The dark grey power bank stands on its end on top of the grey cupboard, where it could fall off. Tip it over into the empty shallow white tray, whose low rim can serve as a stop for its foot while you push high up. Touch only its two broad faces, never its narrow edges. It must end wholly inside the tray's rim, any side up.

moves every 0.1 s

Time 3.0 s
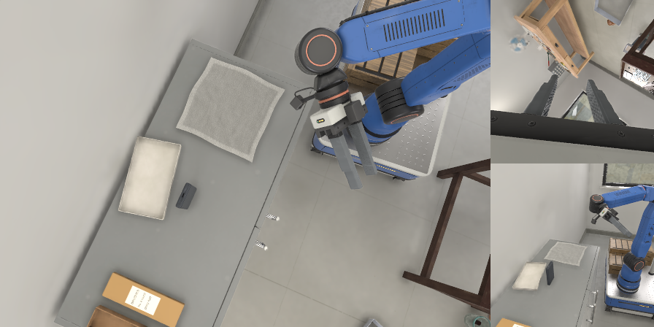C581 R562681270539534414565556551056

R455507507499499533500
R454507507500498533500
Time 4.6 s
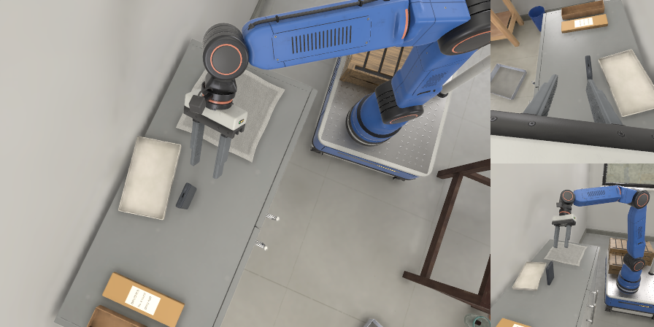C581 R475701277481571432415522547056

R469518489507490521500
R481514489506492515500
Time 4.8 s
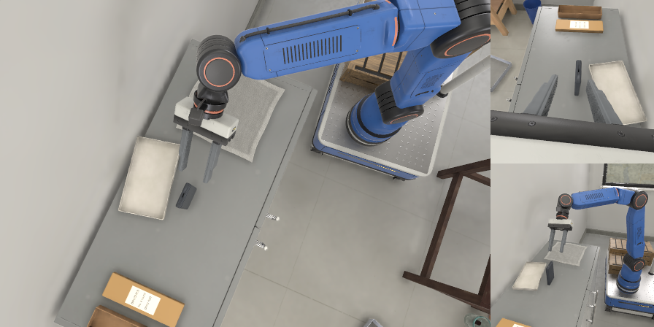C581 R469705274476571434409507541056

R489510491504495510500
R495505495502498506500
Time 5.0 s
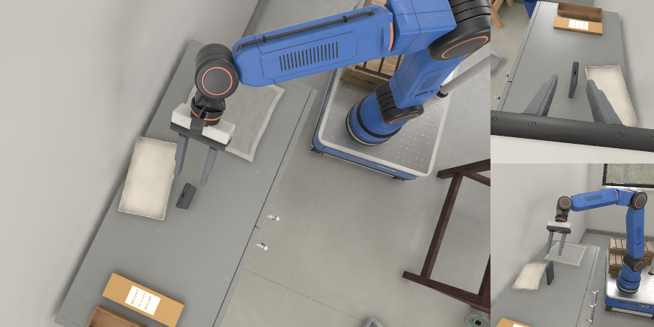C581 R467708272474571435408501538056

hold
hold
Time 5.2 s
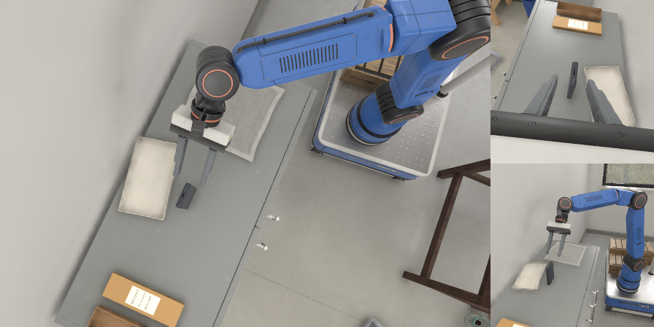C581 R467708272473571435408500538056

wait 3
R502496501
R503495501
